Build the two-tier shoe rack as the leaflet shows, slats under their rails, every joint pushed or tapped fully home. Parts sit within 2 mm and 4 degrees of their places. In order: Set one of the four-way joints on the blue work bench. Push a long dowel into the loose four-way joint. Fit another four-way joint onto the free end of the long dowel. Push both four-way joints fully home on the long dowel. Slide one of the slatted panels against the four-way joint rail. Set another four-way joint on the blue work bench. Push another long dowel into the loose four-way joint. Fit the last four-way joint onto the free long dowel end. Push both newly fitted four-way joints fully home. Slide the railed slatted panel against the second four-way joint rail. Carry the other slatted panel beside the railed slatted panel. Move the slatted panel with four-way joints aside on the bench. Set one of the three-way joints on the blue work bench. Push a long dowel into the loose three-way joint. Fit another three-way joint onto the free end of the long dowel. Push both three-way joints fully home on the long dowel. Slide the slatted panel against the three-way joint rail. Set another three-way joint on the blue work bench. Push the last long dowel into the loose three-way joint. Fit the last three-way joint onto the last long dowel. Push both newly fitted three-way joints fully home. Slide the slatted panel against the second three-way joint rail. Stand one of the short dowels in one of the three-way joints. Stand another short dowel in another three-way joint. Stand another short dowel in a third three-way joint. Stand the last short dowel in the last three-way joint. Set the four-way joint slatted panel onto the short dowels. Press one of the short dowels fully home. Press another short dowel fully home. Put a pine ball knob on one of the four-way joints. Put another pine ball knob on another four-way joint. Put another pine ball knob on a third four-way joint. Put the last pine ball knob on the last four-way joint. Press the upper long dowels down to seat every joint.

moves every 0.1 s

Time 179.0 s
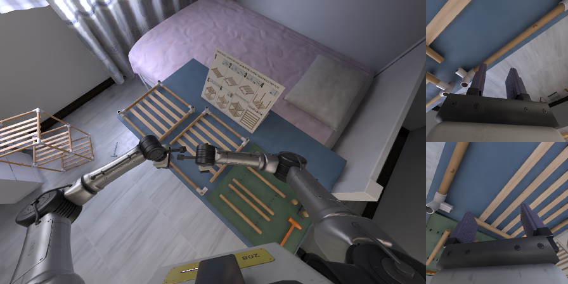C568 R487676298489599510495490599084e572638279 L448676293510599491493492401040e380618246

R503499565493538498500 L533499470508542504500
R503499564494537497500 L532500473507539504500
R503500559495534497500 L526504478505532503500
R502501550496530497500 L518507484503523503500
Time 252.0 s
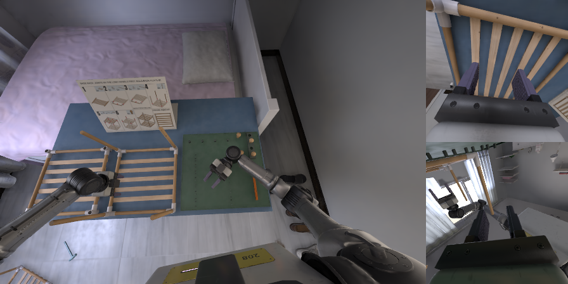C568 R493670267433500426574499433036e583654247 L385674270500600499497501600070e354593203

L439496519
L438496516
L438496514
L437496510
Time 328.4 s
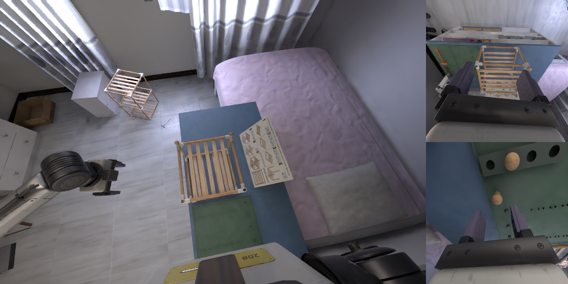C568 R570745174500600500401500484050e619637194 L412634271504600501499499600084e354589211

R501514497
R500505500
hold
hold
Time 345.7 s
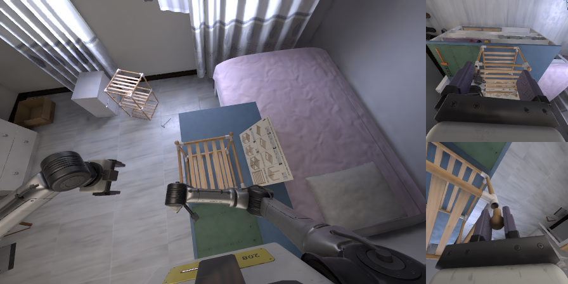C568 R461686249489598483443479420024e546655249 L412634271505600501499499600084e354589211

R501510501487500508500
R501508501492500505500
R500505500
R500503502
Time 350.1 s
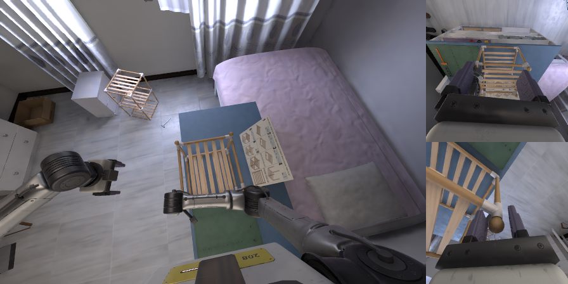C568 R461696249501600499442500419042e542654249 L412634271504600501499499600084e354589211

R499469502500501500460
R495459513501502501460
R491458527501504501460e489486527
R490466543501506502500e490482535
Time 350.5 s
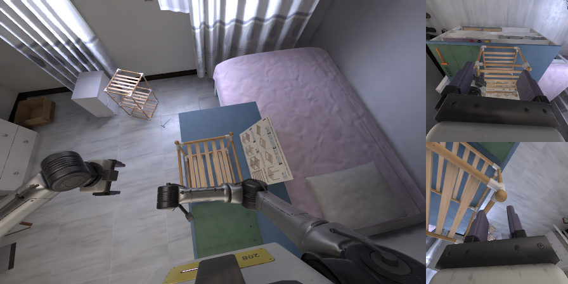C568 R458679257499600500438500421033e539651255 L412634271505600501499499600084e354589211

R494477555502507502462e498478541
R514486555502508503500e518483537
R534491551502508503500e538492527
R549497542501508503500e551499516
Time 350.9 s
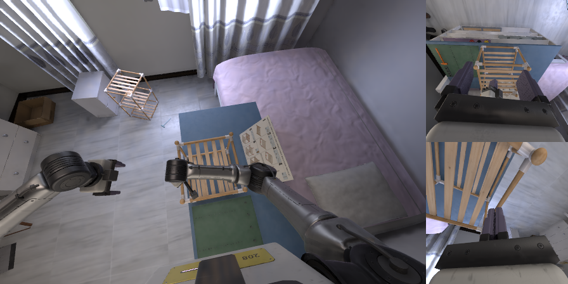C568 R467673279495600503430499429000e546645270 L412634271505600501499499600084e354589211

R554500536501507503500e556501509
R557500533502507503500e559499504
R557500532502508503500
R557501532501508503500
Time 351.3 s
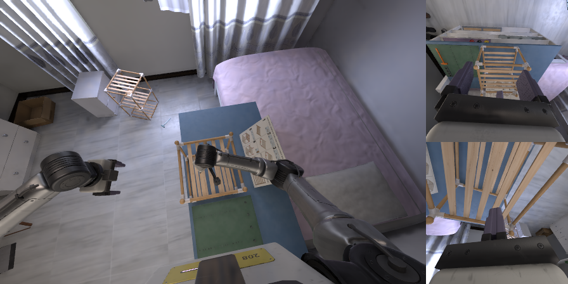C568 R492673293491599506422497437000e571644272 L412634271505600501499499600084e354589211

R557501532501508503500 L501504500500501500460
R557500532501508503500e554489494 L504523502502508499460
R557500532501507503500e551487491 L507545504504515499460
R557501531501507503500e549484490 L509558505505520499500
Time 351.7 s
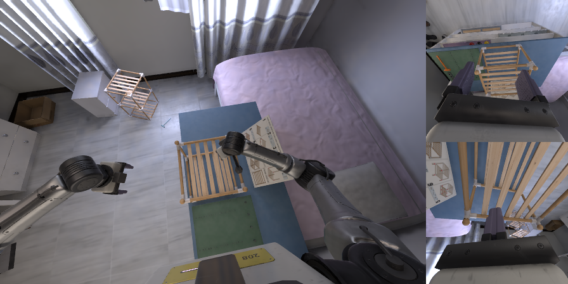C568 R517673306487599509416494446000e594639269 L414647272506600504514495599076e355593211

R557502531501508503500e547482489 L511562506506521499460
R557508529501508504500e543483486 L511563506507522499460
R556517525501508504500e539485482 L511564506507522500460
R549532514501507503500e530492478 L510563506507521500460
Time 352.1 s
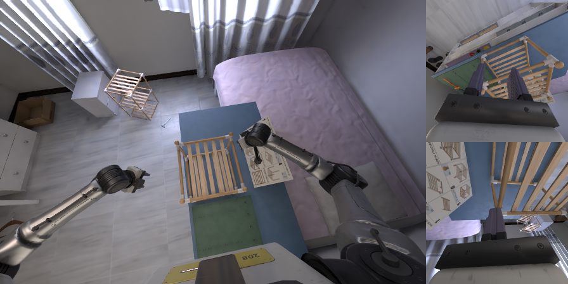C568 R541678317483598512411490456000e613632263 L419675275510599511545486588040e360606212

R539546504501507503500 L510563506507521500460
R527556493501508504500 L510563505507522501464
R519560487501508504500 L511563506507522502500
R514562483501507504500 L511563506508521502500
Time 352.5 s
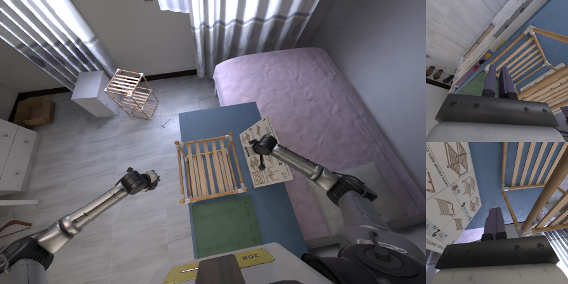C568 R552702314479597515407485466000e618633253 L424702277513598517571479567004e368619214

R512562482501507504500e492518476 L510563506508521502500e522528511
R512562481500508504500e488519477 L511563506508521502500e525527514
R510562482500508504500e483520481 L512562508508521502500e529528516
R504562483500507504500e477521486 L516561507508520503500e534529517
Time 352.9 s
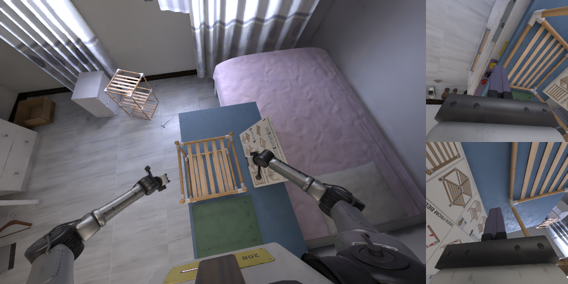C568 R557729306475595518405479477000e613641244 L429730280517596523588474539000e379632219

R496561483500507504500 L520559507508520503500
R485550486501506503500 L526549507507517503500
R477539490501504502500 L529538507505512502500
R474528494500502501500 L528528506503506501500
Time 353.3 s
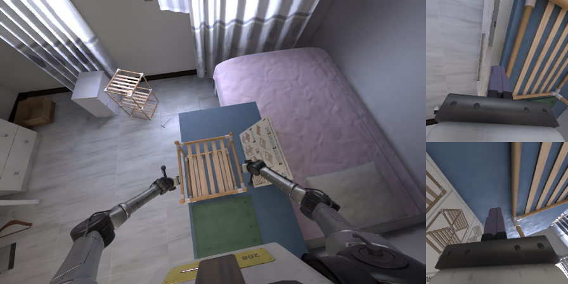C568 R550750300472594521405475484000e599650242 L440749282520594528595475516000e396643226

R477519496 L522520505
R487510498 L513511503
hold
R500500500
hold
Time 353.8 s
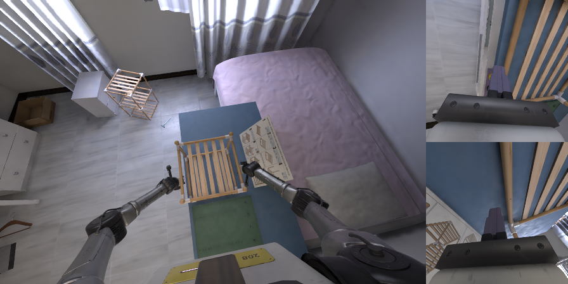C568 R545753300472594521404475484000e592653243 L445753283520594528596475516000e404647228

hold
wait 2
R497507502e494499510 L502508502
R494515503e485499518 L504516505
R493518505e479500520 L506518508
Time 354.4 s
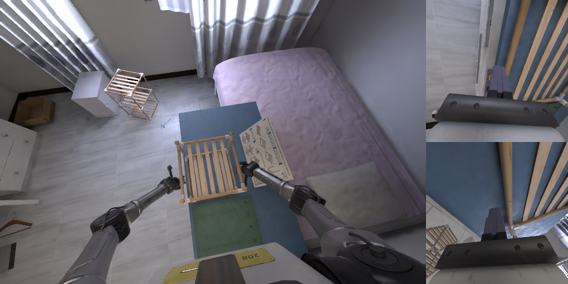C568 R544757300472594520405475484000e589653246 L446757284520594528595475516000e408649230

R493518504e476500518 L505517507
R493518504e472502515 L506518506
R493517504e469502512 L506517506
R494510502e478502506 L505510506
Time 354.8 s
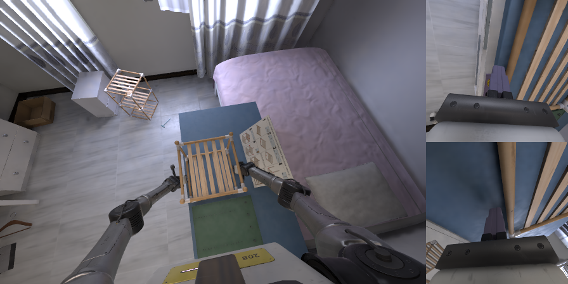C568 R541764302472594520405475484000e577653253 L448764287520594528595475516000e420650237

R493503500e489501502 L505503503
R494501498 L505500501
R493500498 L507500500
R493500499 L507500501
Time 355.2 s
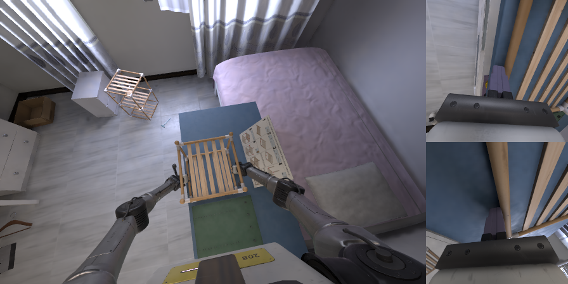C568 R538765302472594520404475484000e574653254 L451765288520594528595475516000e423651238

R493500499 L507500501
L506500501500500500500
L506500501
hold
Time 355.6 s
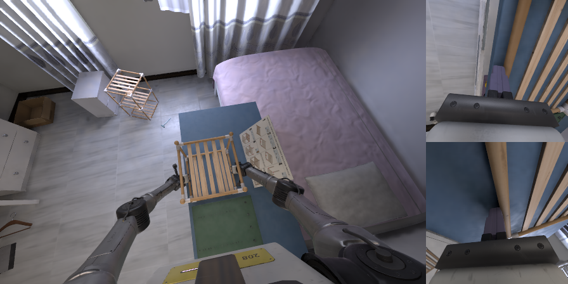C568 R538765302473594521404476484000e573653254 L451765288519594528596476516000e424651238

hold
R501500500 L499500499
R508498501 L492498497
R513488499 L489489494
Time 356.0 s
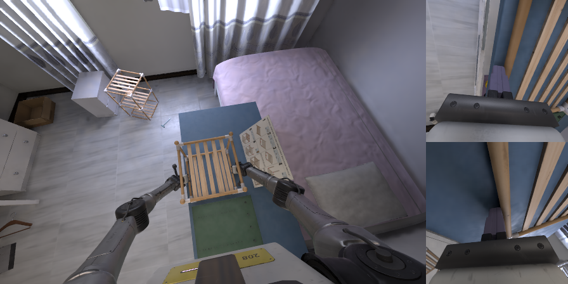C568 R539765302472594521404475484000e575653254 L450765287519594528596475516000e422651238

R514478496 L489479491
R513473494 L490473491
R511474495 L490474493e464489485
R507484497 L494483496
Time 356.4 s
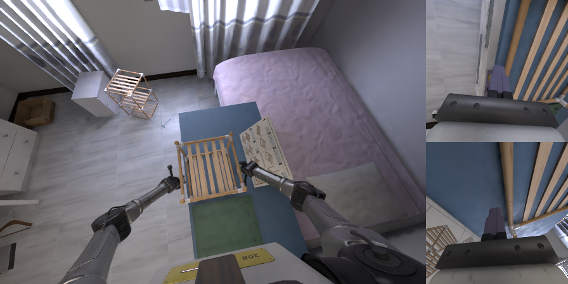C568 R544755300472594521404475484000e592650249 L445755284519594528596476516000e406648230

R502494499
hold
hold
hold
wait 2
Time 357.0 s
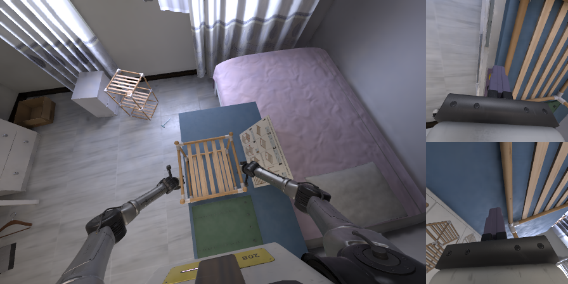C568 R545753300472594520404475484000e594650248 L445753284520594528596475516000e404647229

hold
hold
R510491502 L490490498
R520480504500500500540 L480479496500500500540
R527468505500500499500 L472467495499500501500
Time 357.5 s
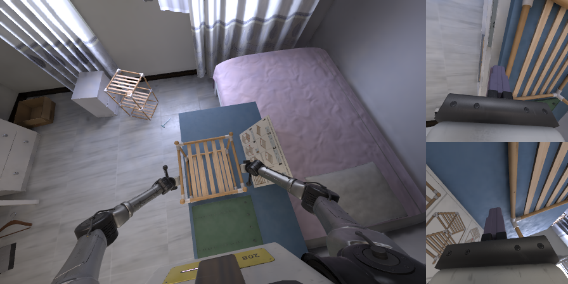C568 R550747301472594521404475484000e600648248 L439747283519594528596476516000e398644228

R526459504499500499500 L472457495498501501500
R519450503497500497500 L478447496497501502500
R508442502496500495500e533477500 L487440498495501503500e462466498
R498438501496500494500 L497436499493501504500
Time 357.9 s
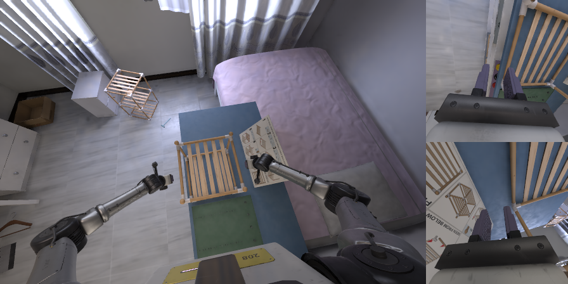C568 R557725302478596517403480485032e616638247 L431724281516596523597480516035e380632224

R493438499495500493500 L502435501493501505500
R490438498495500493500 L505435500493501505500
R488438498495500493500 L505435501493501504500
R487438498495499494500 L506435502493501504500e487475514
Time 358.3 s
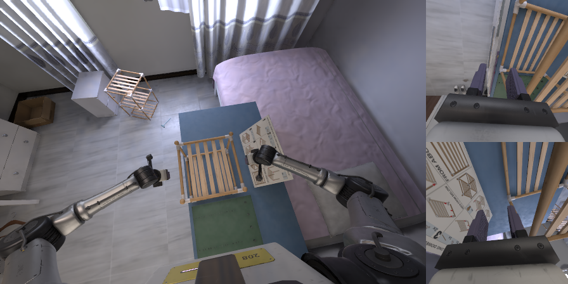C568 R552698301487599510402489486040e623630251 L433696282509599513598489516040e371620227

R486438499495499494500 L511437503493502504500e493479519
R481440498495500493500 L523444507493502504500e504489528
R473447497495500493500 L534455511493501504500
R463467496495500494500 L543474515494501504500
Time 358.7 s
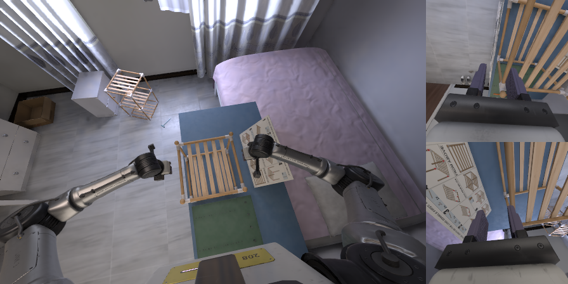C568 R543675300496600503401497486040e620627261 L444674285503600504599497515040e373615238

R457487496496500495500 L545492515494501504500
R470498497497500497500e469516512 L530500509
R489500499
L501501500
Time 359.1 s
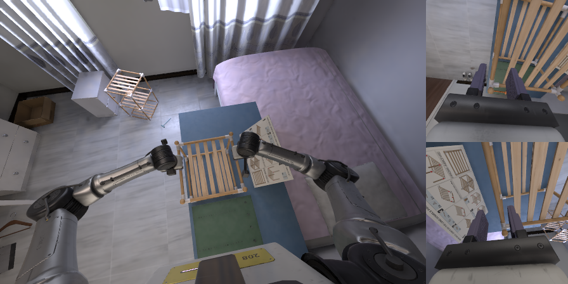C568 R533673299500600500401500486040e608632267 L454673288500600500599500514040e383620249

hold
hold
hold
hold
R500517501500499500490 L500517500500500500490
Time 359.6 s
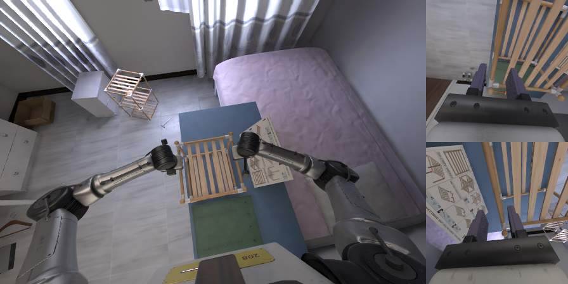C568 R533674300500600500401500486040e608632267 L454674288500600500599500514040e383620248

R501534501 L500534500
R501542500 L501542499
R501540502 L500541500e509512497
R501540502501499500500 L500540501
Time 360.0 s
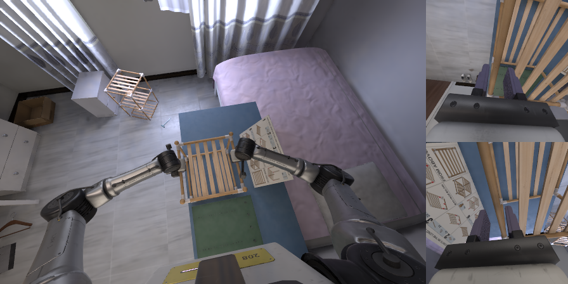C568 R534691300500600500401500485030e606636264 L454692288500600500599500514030e387625246

R501538501 L500538500500499500500
R500528501 L501529499
R500516501500500500500 L501517500
R500507501
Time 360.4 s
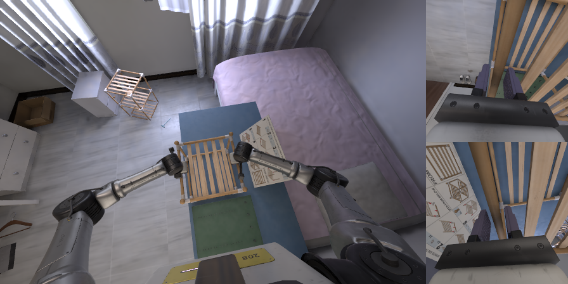C568 R534702300500600500401500484030e604638262 L455702288500600499599500515030e390630245

hold
hold
L499500501
hold
L500500500
